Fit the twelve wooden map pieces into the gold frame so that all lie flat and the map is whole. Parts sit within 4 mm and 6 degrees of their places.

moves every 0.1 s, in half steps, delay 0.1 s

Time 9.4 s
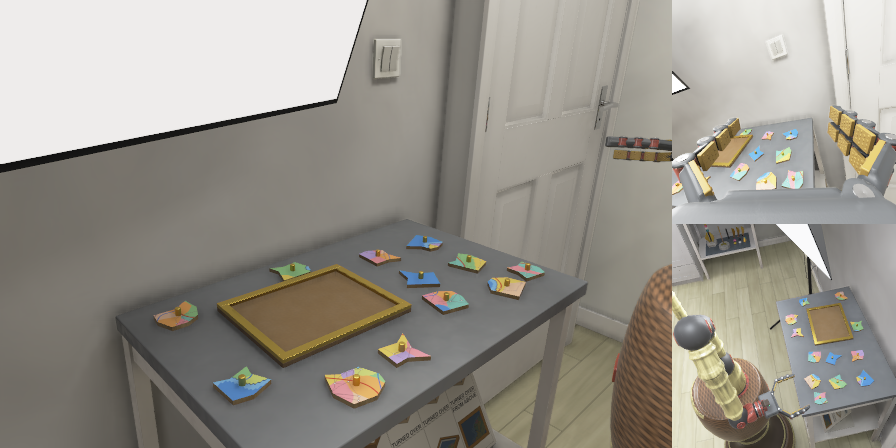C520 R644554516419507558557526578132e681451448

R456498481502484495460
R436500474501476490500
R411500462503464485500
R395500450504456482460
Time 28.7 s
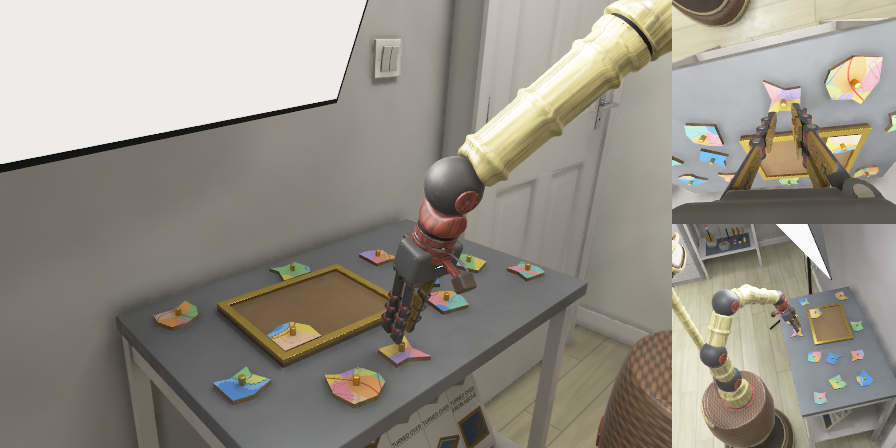C520 R531615443484595527415501447024e624484422

hold
hold
R503496501
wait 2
R503502501
R503512501
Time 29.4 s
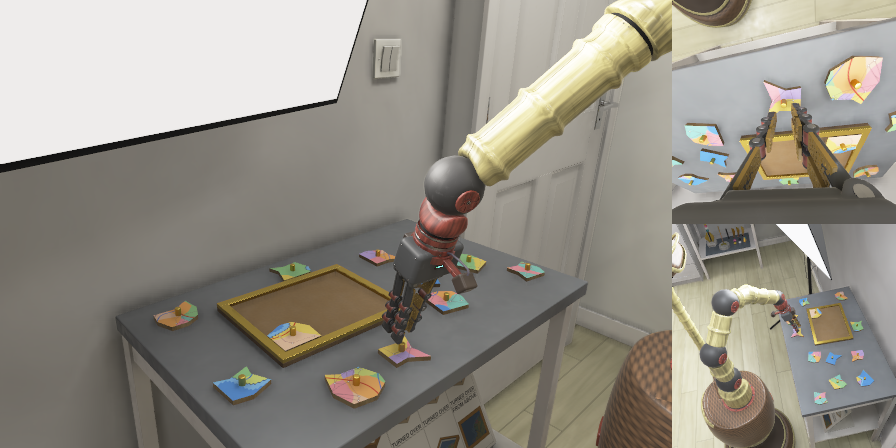C520 R531615443484595527415501447024e624484422

R503520501
R503524501
R503518501
R503512501
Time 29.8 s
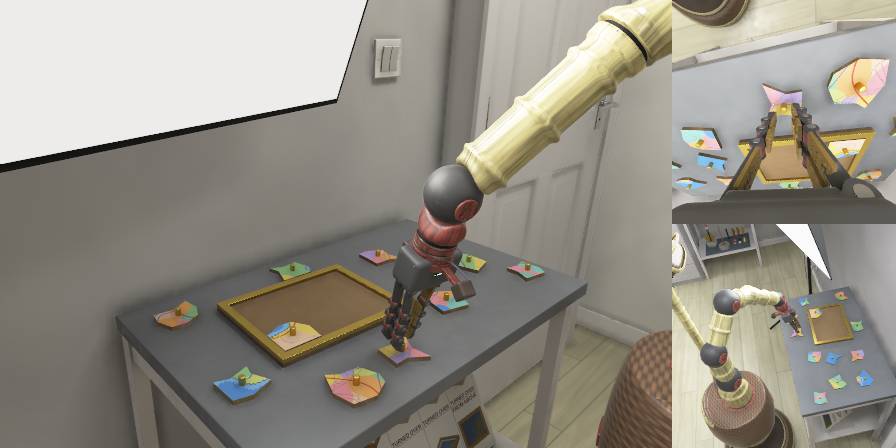C520 R531619443484595527415501447024e622485422

hold
hold
hold
R502496499500500500482
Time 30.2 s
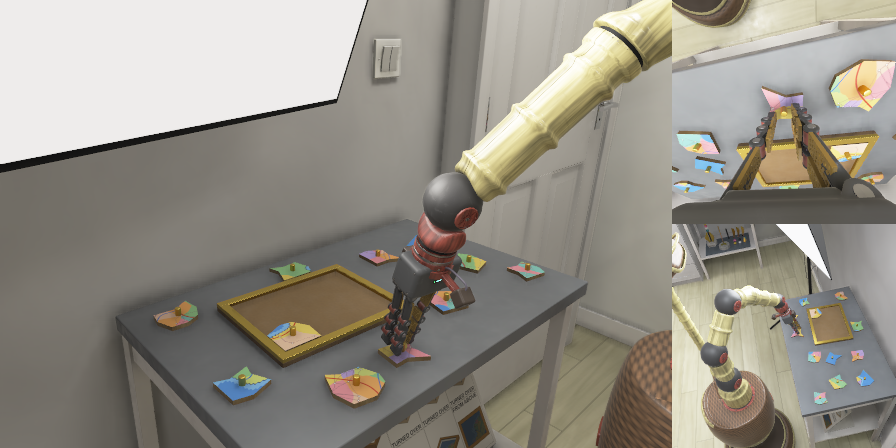C520 R531621443484595527415501447024e621486422

hold
hold
hold
hold
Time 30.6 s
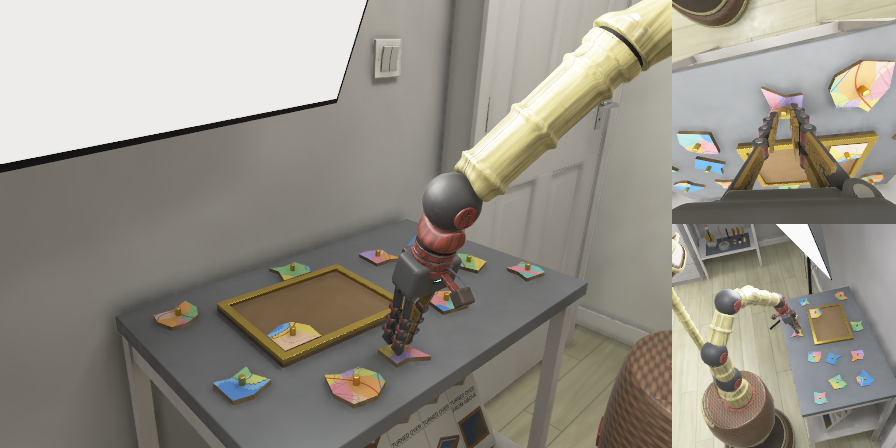C520 R531621443484595527415501447015e621486422

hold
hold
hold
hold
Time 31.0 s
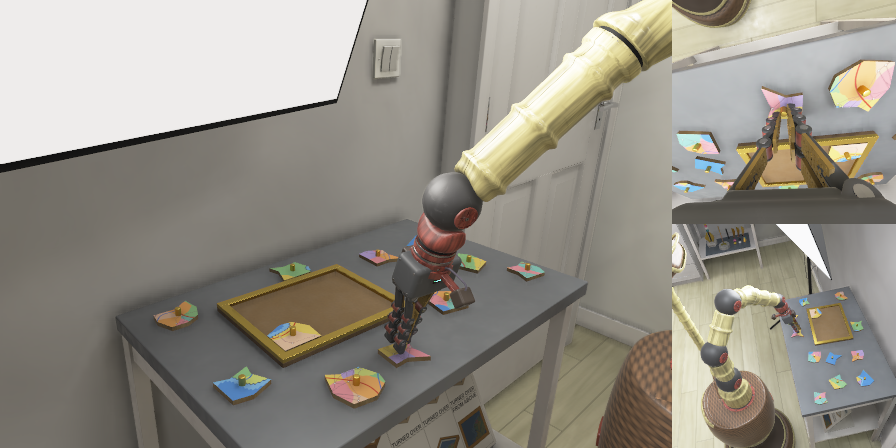C520 R531621443484595527415501447010e621486422

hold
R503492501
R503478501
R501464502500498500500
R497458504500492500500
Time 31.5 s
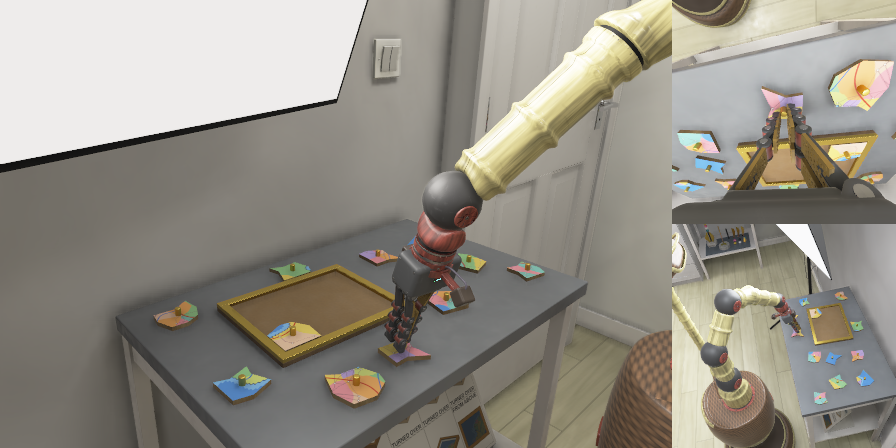C520 R531618443484595527415501447010e623485422

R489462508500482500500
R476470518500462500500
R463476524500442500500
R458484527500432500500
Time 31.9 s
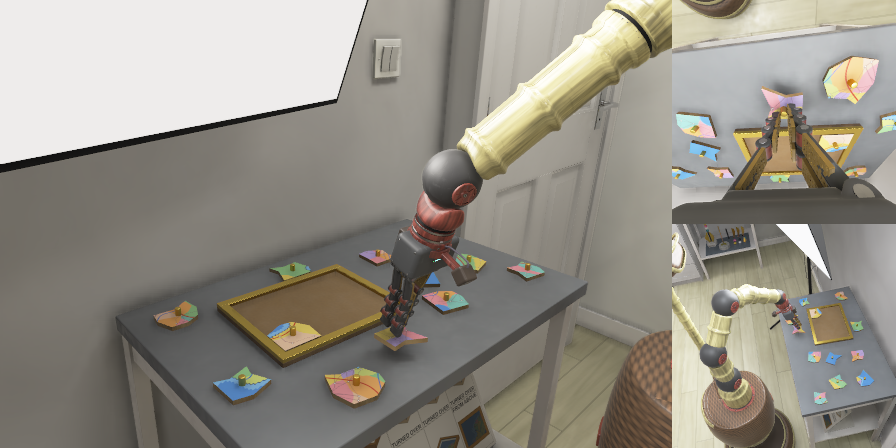C520 R528612444481595524423501436011e624483423

R454486529501432502500
R454492529501432502500
R454494529501430502500
R455496527501430502500
